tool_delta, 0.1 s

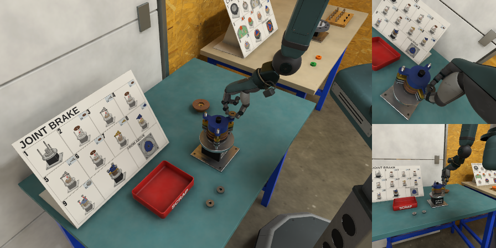R 149 615 708, -9 99 -13, -86 -1 51, 11, tips 15 28 124, 15 64 126, 7 44 66. Base. Camera 790, 0 69 73, 100 0 0

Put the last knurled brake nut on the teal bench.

R500499497500500500489t500506499i501494499m500501499 B500500500
